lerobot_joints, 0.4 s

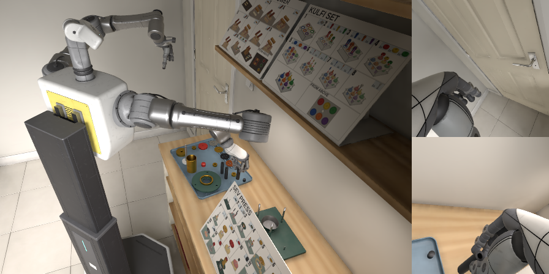R joints 43 83 -73 116 -133 89 -41, 417 -484 149, 0 0 -100, 8 -100 0, 9, tips 16 37 134, 26 63 135, 7 62 135, -11 44 64. L joints 97 47 -71 92 -112 93 -97, 661 82 488, 0 0 -100, -94 -35 0, 104, tips 9 10 133, 25 -112 135, 6 -113 135, -11 -113 131. Torso joints 925. Base. Camera -555 -843 1083, 70 40 -59, 49 -87 1
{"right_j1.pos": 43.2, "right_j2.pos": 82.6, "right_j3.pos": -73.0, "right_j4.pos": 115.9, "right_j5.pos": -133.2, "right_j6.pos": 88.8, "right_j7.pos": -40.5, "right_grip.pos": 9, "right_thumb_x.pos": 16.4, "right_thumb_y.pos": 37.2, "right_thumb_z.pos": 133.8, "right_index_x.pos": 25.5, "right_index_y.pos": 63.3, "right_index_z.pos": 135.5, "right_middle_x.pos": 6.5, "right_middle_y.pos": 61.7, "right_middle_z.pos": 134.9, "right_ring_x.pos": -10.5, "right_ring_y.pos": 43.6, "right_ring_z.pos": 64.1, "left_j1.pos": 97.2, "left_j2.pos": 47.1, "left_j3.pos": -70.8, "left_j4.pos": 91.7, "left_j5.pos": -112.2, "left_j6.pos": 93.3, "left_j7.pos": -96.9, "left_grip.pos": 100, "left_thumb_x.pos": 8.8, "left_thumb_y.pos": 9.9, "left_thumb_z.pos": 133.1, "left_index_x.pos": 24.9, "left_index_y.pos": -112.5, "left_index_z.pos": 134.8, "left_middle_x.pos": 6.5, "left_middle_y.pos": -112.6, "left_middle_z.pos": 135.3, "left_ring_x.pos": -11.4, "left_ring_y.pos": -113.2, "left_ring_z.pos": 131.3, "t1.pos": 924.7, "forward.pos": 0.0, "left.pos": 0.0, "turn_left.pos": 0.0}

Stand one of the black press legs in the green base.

{"right_j1.pos": 38.2, "right_j2.pos": 98.4, "right_j3.pos": -74.4, "right_j4.pos": 116.0, "right_j5.pos": -135.9, "right_j6.pos": 69.2, "right_j7.pos": -53.9, "right_grip.pos": 0, "right_thumb_x.pos": 17.3, "right_thumb_y.pos": 50.9, "right_thumb_z.pos": 130.0, "right_index_x.pos": 24.5, "right_index_y.pos": 55.2, "right_index_z.pos": 133.2, "right_middle_x.pos": 6.5, "right_middle_y.pos": 56.3, "right_middle_z.pos": 132.9, "right_ring_x.pos": -10.5, "right_ring_y.pos": 45.0, "right_ring_z.pos": 61.2, "left_j1.pos": 97.2, "left_j2.pos": 47.1, "left_j3.pos": -70.8, "left_j4.pos": 91.6, "left_j5.pos": -112.3, "left_j6.pos": 93.2, "left_j7.pos": -97.1, "left_grip.pos": 100, "left_thumb_x.pos": 8.8, "left_thumb_y.pos": 9.9, "left_thumb_z.pos": 133.1, "left_index_x.pos": 24.9, "left_index_y.pos": -112.5, "left_index_z.pos": 134.8, "left_middle_x.pos": 6.5, "left_middle_y.pos": -112.6, "left_middle_z.pos": 135.3, "left_ring_x.pos": -11.4, "left_ring_y.pos": -113.2, "left_ring_z.pos": 131.3, "t1.pos": 924.7, "forward.pos": 0.0, "left.pos": 0.0, "turn_left.pos": 0.0}
